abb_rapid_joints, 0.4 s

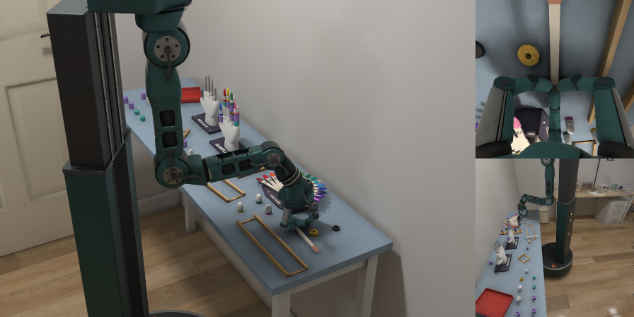R joints -17 -7 106 -10 -60 -164, 397 82 785, 0 0 -100, -100 -6 0, 11, tips 0 -14 137, 13 7 137, -11 6 136. Torso joints 718. Base. Camera 444 -1397 1870, -12 85 -50, 99 13 -1
MoveAbsJ [-17.5,-6.8,105.9,-10.4,-60.3,-163.9], vmax, fine, tool0;
g_MoveTo 11.0;
Set_thumb [0.0,-14.4,137.1];
Set_index [12.7,7.3,137.3];
Set_middle [-10.7,6.2,136.2];
Set_torso [717.7];
Set_base [0.0,0.0,0.0];

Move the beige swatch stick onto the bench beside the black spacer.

MoveAbsJ [-17.5,-6.5,109.1,-10.1,-63.7,-164.6], vmax, fine, tool0;
g_MoveTo 0.0;
Set_thumb [0.0,-12.6,136.0];
Set_index [10.4,5.9,135.7];
Set_middle [-10.5,6.1,136.1];
Set_base [-0.2,0.0,0.0];
